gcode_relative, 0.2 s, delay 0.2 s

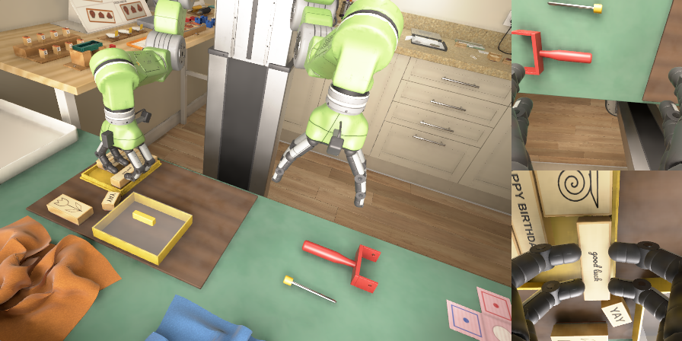R 401 -135 37, 0 0 -100, 10 99 0, 21, tips 18 -20 130, 18 18 130, -18 18 131, -18 -19 131. L 447 307 208, 0 0 -100, 0 -100 0, 126, tips 18 74 147, 18 -74 147, -18 -74 147, -18 74 147. Base. Camera 927 287 553, -79 -16 -59, -29 95 14

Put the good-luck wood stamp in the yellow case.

T1 G91 G1 X-0.1 Y2.1 Z-1.5 A0.0 B0.0 C0.0 S6.4
